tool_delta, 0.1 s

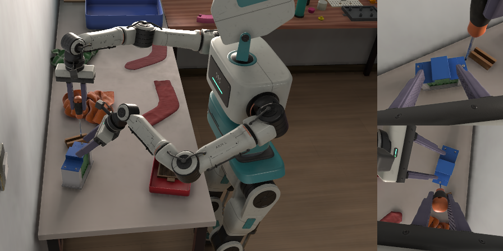R -322 1115 1416, 0 100 0, -100 0 -1, 31. L -301 1250 1346, -66 75 10, 15 0 99, 76. Base. Camera 1403, 5 64 77, 100 -7 0

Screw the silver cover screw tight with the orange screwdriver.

R500500500500500455490 L500499525501500499500 B500500500
